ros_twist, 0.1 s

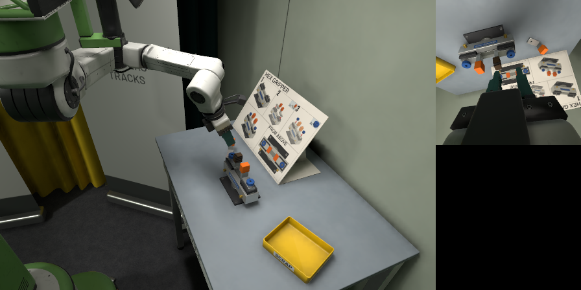R 737 218 201, 36 19 -91, -28 96 9, 34. Base. Camera 613 -541 760, 9 79 -61, 99 -11 1

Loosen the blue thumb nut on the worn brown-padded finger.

twist: {linear: {x: 0.006, y: 0.010, z: -0.012}, angular: {x: -0.01, y: 0.10, z: 0.00}}
gripper: {position: 0.034}
cmd_vel: {linear: {x: 0.000, y: 0.000}, angular: {z: 0.00}}
